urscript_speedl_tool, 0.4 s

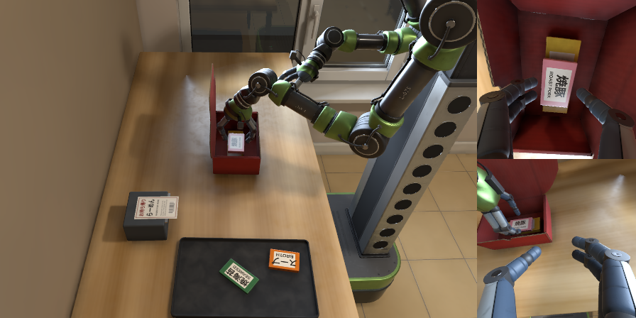R 171 780 1097, -71 70 -6, 1 9 100, 47, tips 0 -33 145, 12 32 146, -12 32 147. L 23 870 950, 0 100 0, -100 0 -1, 60, tips 0 40 146, 12 -37 147, -12 -38 147. Base. Camera 928, 2 72 70, 100 -3 0

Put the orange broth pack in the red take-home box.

speedl(in_tool([0.000, 0.001, 0.001, 0.00, 0.00, 0.00]), a=5) # right
rq_move(159) # right
set_thumb([0.000, 0.000, 0.000]) # right
set_index([0.000, 0.000, 0.000]) # right
set_middle([0.000, 0.000, 0.000]) # right
speedl(in_tool([0.142, -0.045, -0.141, 0.01, 0.00, -0.15]), a=5) # left
rq_move(124) # left
set_thumb([0.000, 0.000, 0.000]) # left
set_index([0.000, 0.000, 0.000]) # left
set_middle([0.000, 0.000, 0.000]) # left
set_base([0.000, 0.000, 0.000])
